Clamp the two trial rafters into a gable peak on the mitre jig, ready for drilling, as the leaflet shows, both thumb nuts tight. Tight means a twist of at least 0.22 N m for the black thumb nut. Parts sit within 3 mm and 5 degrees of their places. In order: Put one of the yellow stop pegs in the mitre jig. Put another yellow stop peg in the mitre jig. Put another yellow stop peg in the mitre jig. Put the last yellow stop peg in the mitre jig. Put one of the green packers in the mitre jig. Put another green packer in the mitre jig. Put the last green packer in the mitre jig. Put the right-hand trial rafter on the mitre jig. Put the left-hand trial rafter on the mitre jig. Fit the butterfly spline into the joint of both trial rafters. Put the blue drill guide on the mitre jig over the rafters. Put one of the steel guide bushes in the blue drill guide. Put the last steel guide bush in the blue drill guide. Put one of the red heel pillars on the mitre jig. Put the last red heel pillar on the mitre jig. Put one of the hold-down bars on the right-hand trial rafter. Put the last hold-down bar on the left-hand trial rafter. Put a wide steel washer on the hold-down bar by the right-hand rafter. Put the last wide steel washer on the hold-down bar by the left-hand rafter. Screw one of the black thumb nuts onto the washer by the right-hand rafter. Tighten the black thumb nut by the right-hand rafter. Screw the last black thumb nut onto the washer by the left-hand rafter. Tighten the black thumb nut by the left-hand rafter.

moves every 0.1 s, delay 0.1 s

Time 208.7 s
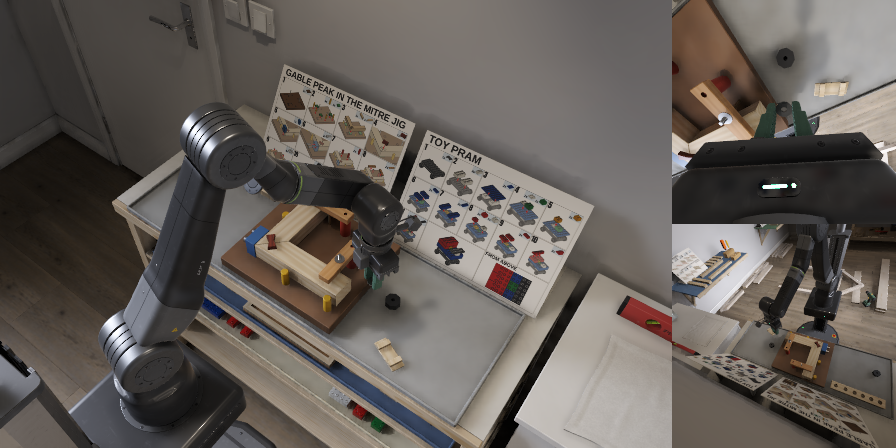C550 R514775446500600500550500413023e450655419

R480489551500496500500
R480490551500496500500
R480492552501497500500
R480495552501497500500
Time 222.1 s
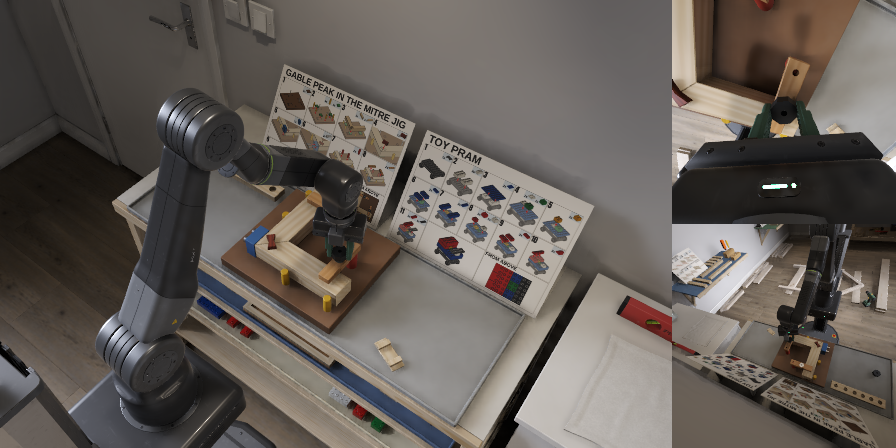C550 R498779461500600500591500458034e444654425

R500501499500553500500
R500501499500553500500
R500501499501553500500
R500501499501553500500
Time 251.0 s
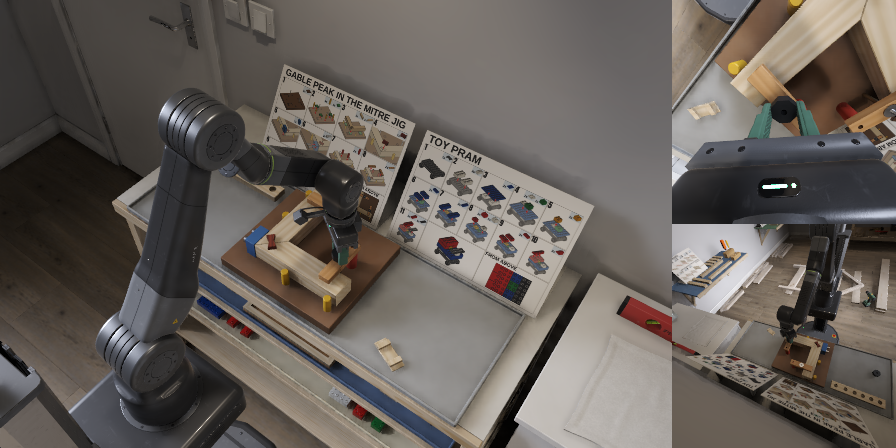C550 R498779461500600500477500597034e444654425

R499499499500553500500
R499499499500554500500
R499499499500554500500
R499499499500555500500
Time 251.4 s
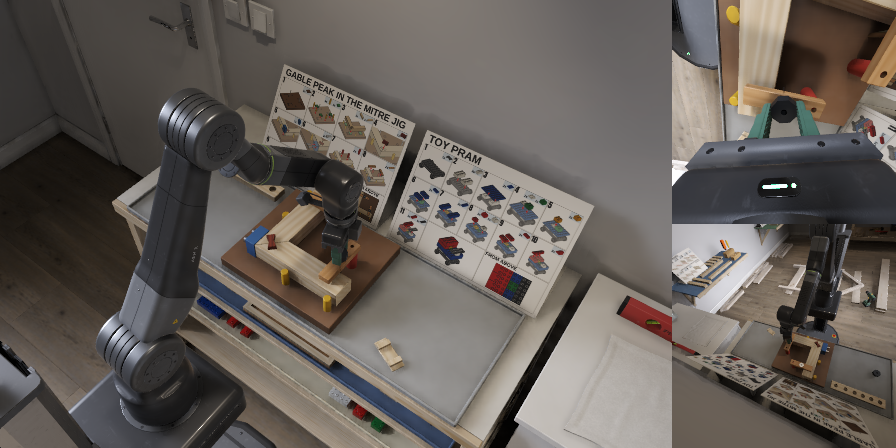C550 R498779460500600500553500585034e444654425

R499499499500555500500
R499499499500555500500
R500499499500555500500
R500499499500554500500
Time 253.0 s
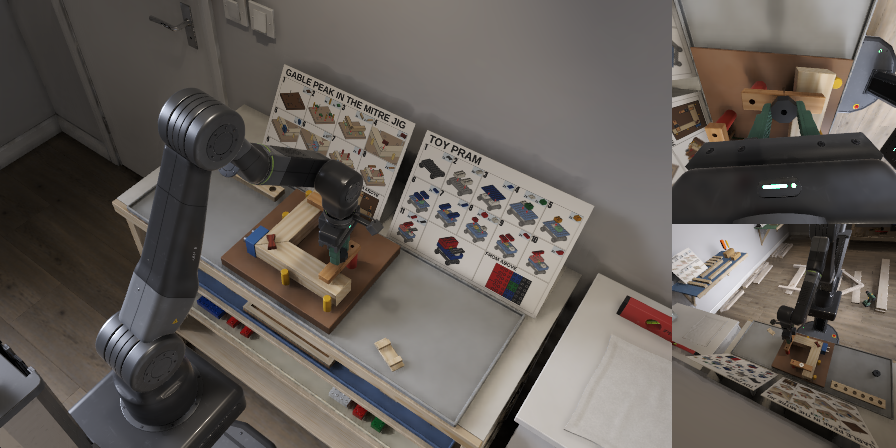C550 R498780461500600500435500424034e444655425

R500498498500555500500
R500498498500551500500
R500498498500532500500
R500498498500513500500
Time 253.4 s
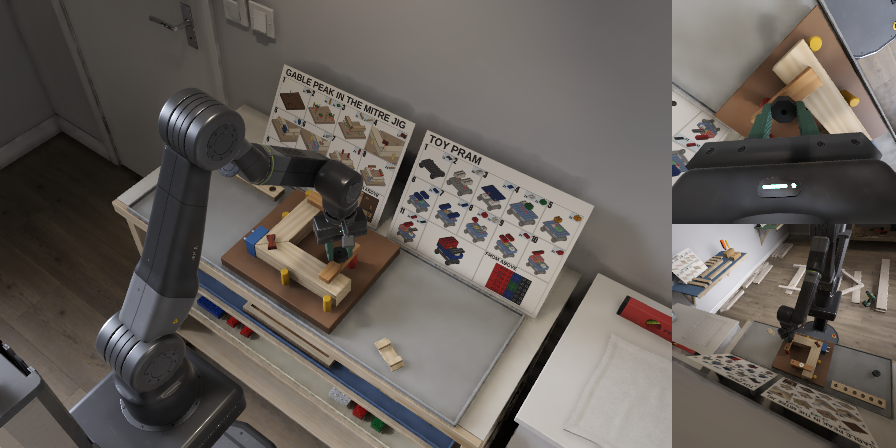C550 R498780461500600500401500488034e444654425

hold
hold
R500498499500501500511
hold
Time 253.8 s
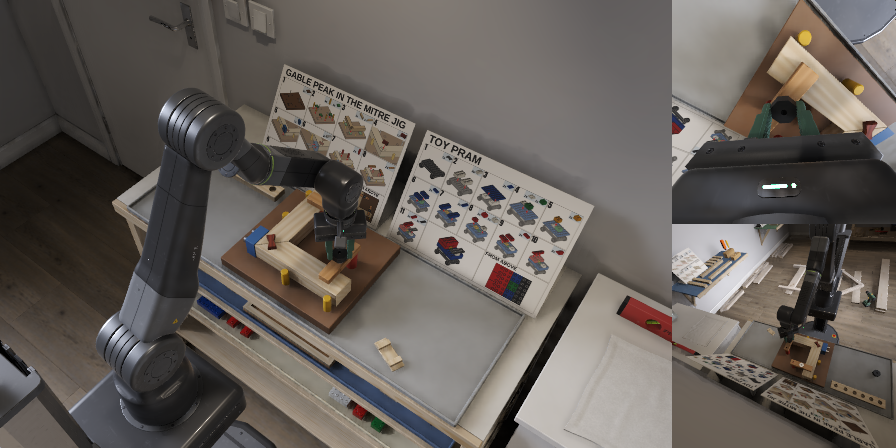C550 R498780461500600500400500492034e444654425

hold
hold
R499498499
R499490499
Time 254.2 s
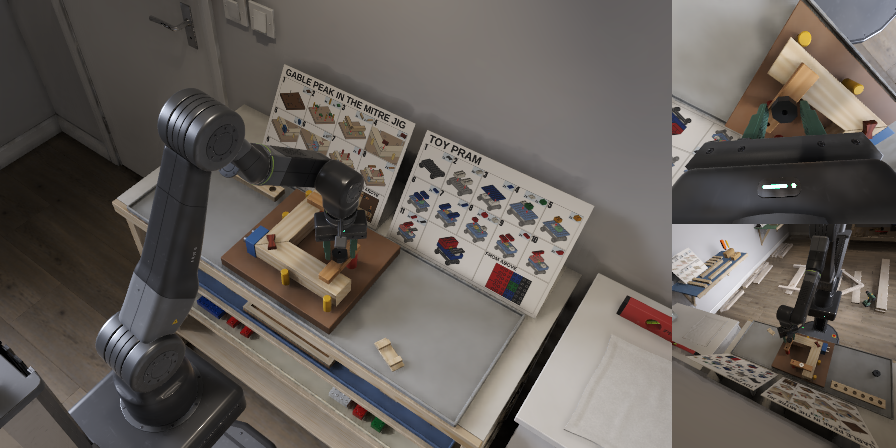C550 R498779460500600500400500493045e444654425

R498482500500499500516
R491480505500495500500
R483483511500489500500
R474488517500482500500
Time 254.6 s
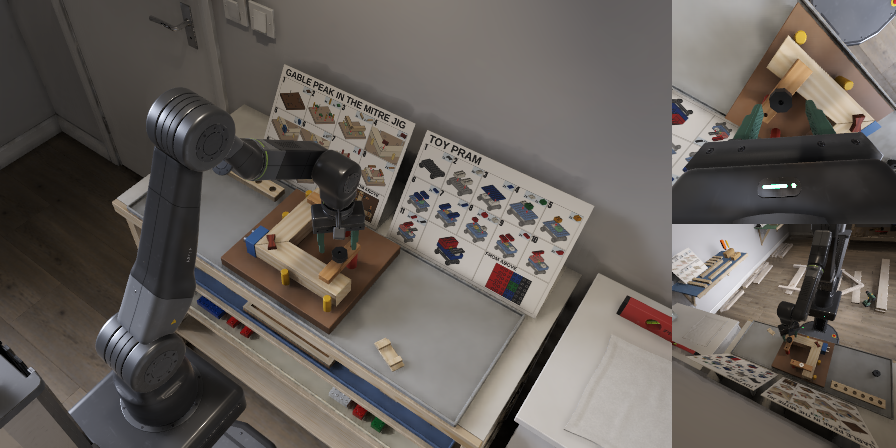C550 R495772463500600500401500485061e439651422

R467493522500477500500
R463497525500475500500
R463500526500475500500
R463501525500474500500
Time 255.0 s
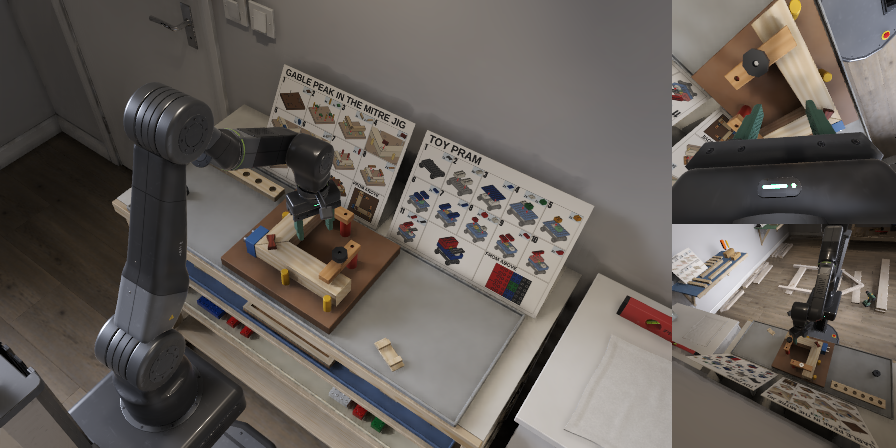C550 R480770474500600500413500451061e431650424

R463502525500474500500
R464503525501474500500
R464505525501474501500
R463505525500475501500
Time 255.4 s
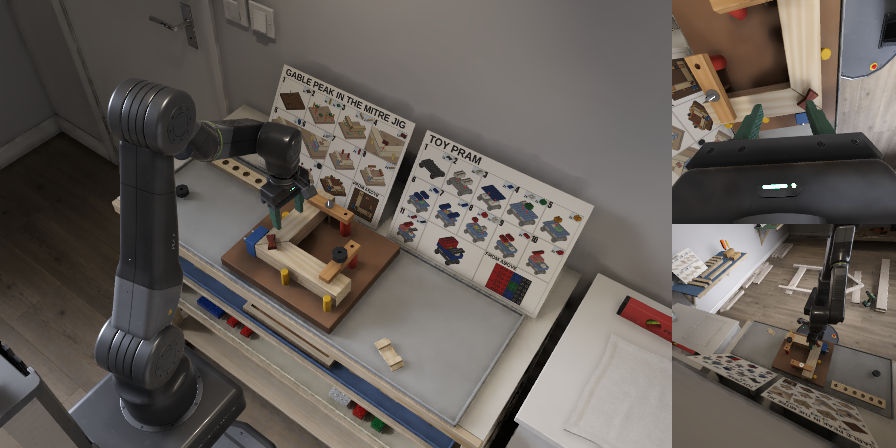C550 R465772485500600500439500421061e425651429

R463505525500475500500
R464506525500474500500
R464506525501474500500
R464507525501475501500
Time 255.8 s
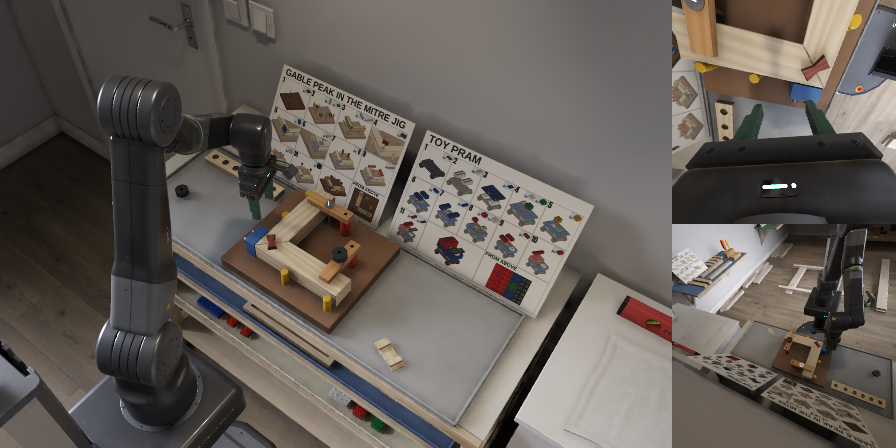C550 R449775497501600500474500403061e418653435

R464507525500475501500
R464507525500474500500
R463507524500474500500
R463508524501475500500
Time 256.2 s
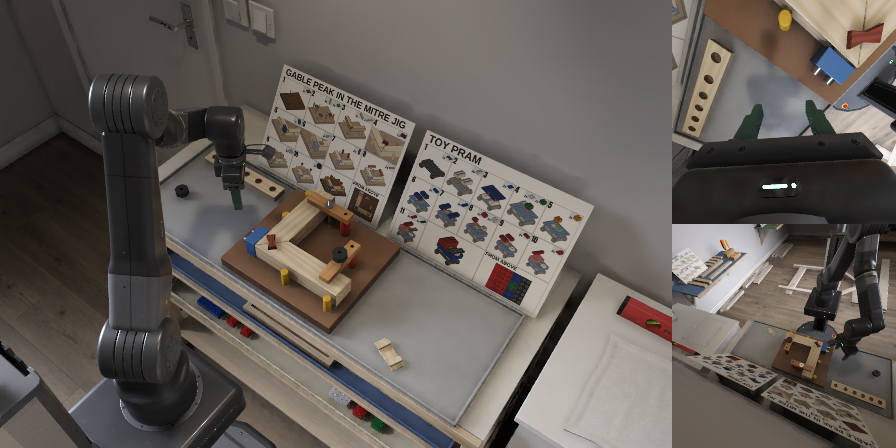C550 R433778508501600500513500401061e411657443

R464509525501475501500
R464510525500474501500
R464510525500474500500
R464511524500475500500
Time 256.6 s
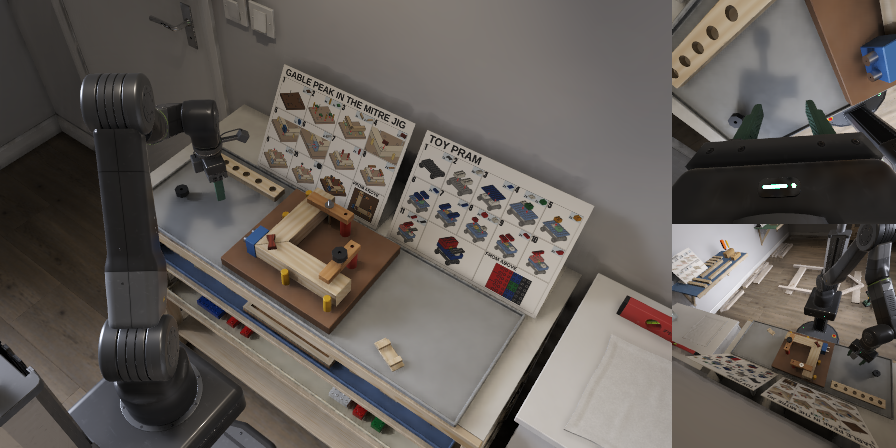C550 R417783520500600500550500413061e404663451

R464511524501475500500
R465512524501474501500
R465514524500474501500
R466517524500476500500
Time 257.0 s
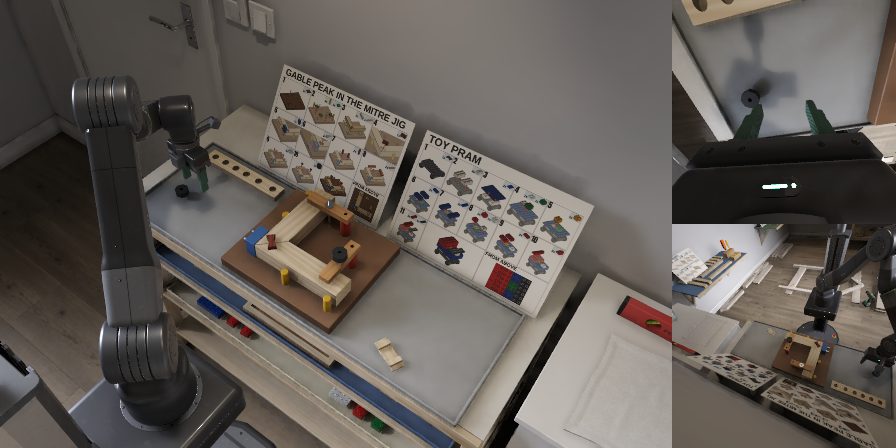C550 R402788531500600500579500439061e396671459

R467519522501478500500
R476518516501483500500
R487515509501490500500
R495508503500495501500
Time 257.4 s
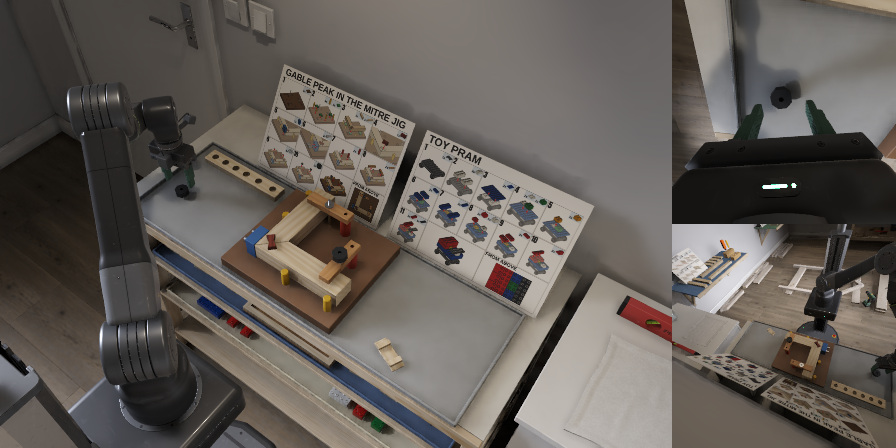C550 R391797538500600500592500461061e389679466

R499502500
R500499499
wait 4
R501499498
hold
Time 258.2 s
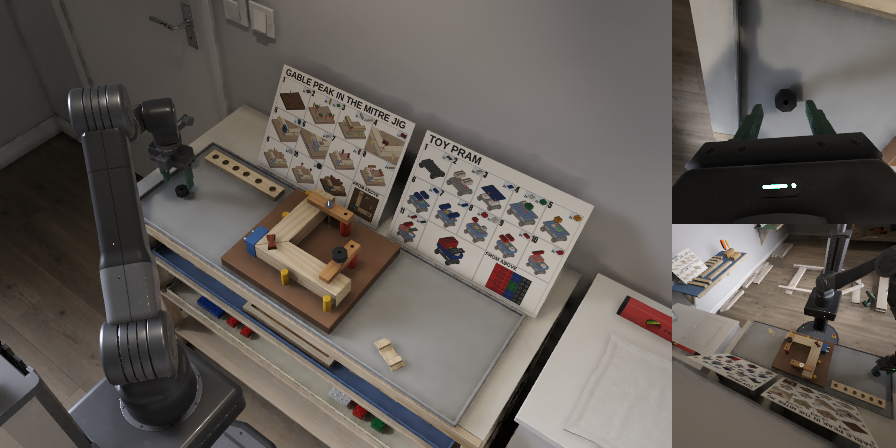C550 R391797539500600500593500462061e389680467

hold
hold
R501508499501500499500
R502518498
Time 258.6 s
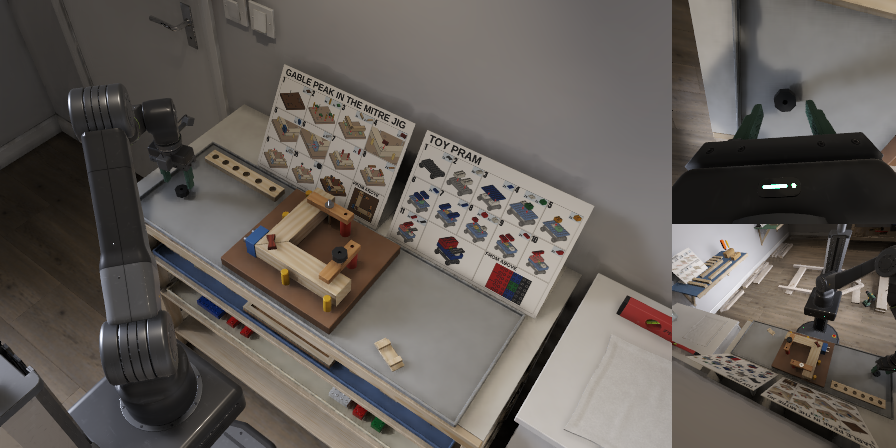C550 R391799539500600500592500462061e389680467

R501521498
R501517499
R500509498
R500502498
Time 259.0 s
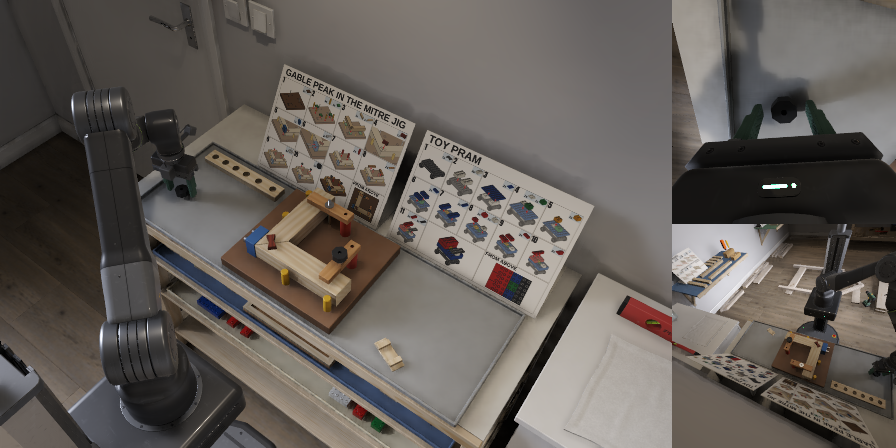C550 R391806538500600500592500462061e389684470

hold
R501499499500500500460
R500499499500500500460
R500499499500500500460
hold
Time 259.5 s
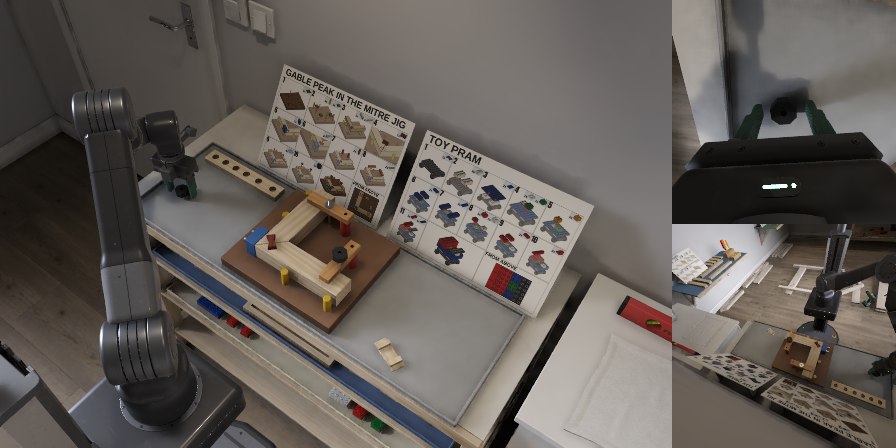C550 R391806538500600500593500462061e389684470

R501499499500500500460
R500499499500500500465
hold
hold
hold
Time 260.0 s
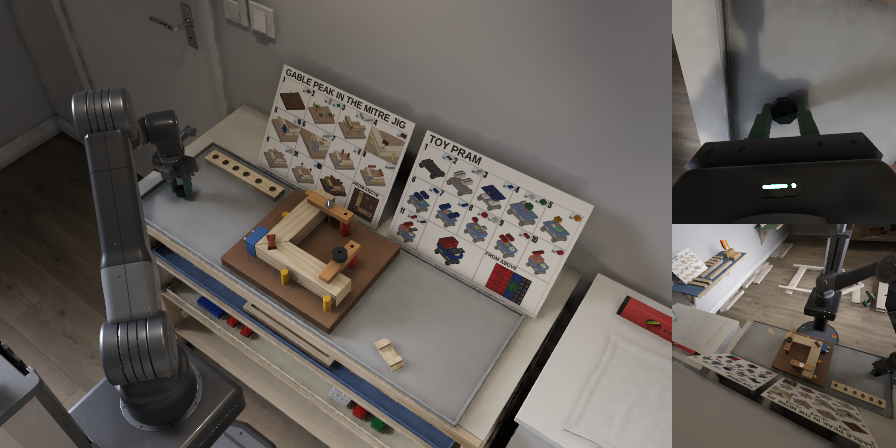C550 R391806538501600500593500462034e389684470

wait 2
R501489498
R503478498500498500500
R512466495500494500500
R521460491500490500500
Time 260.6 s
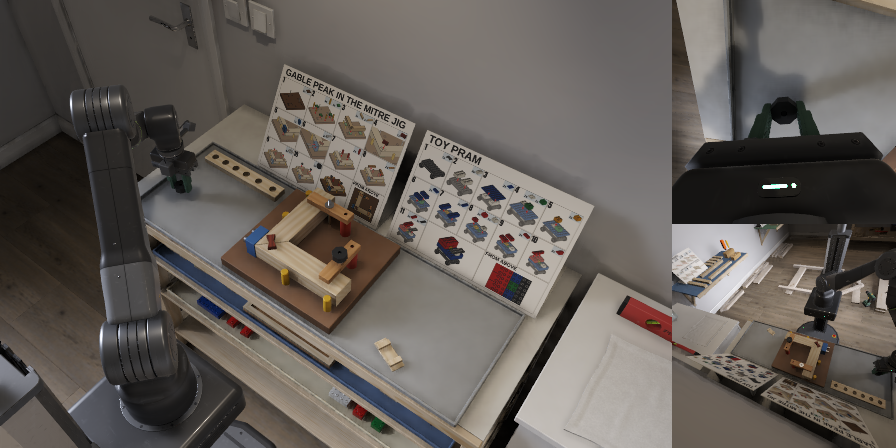C550 R393798538501600500594500466034e390679466

R530461488500486500500
R536466487500483500500
R539473486500482500500
R539477485500482500500
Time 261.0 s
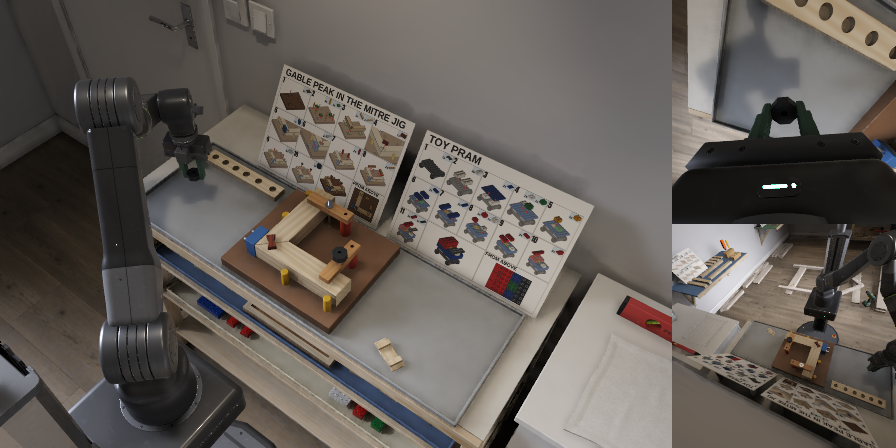C550 R408783532500600501599500489034e399669458

R539480485499481499500
R539482486499481499500
R539485486500482500500
R540486486500482500500
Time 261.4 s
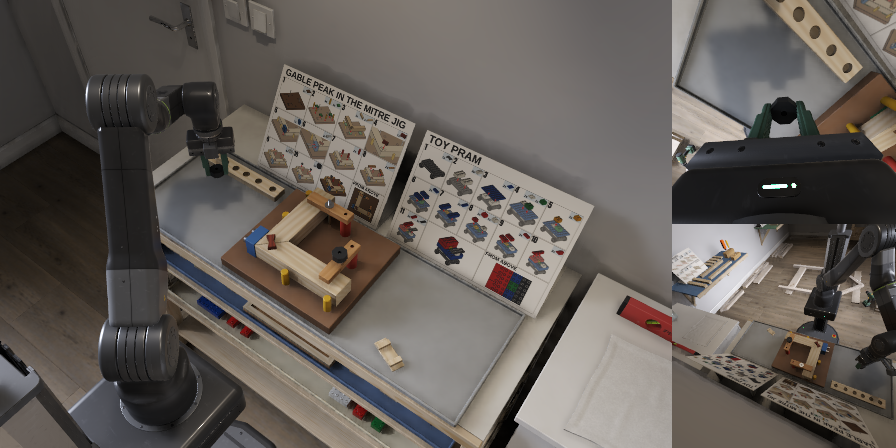C550 R425776527500600500598500518034e408664452

R540487485500481499500
R539489485500481499500
R539490485500481500500
R539491486500482500500
